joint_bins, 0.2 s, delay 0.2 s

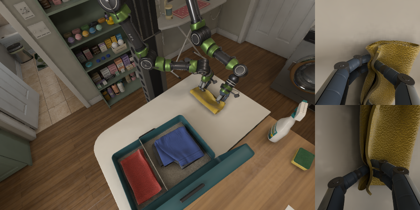R joints -41 10 79 25 -65 126, 424 117 26, 3 -11 -99, -3 -99 10, 0, tips 0 -5 142, 12 12 145, -12 12 145. L joints -2 21 61 46 -86 85, 573 113 25, -4 -10 -99, -3 -99 10, 5, tips 0 20 144, 12 -1 146, -12 -3 146. Torso joints 783. Base. Camera 872 -524 895, -53 27 -81, 60 79 -13

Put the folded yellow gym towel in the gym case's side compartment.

133 123 144 129 117 130 0 128 128 128 128 128 128 128 128 128 122 127 141 125 124 141 0 128 128 128 128 128 128 128 128 129 128 128 128 128
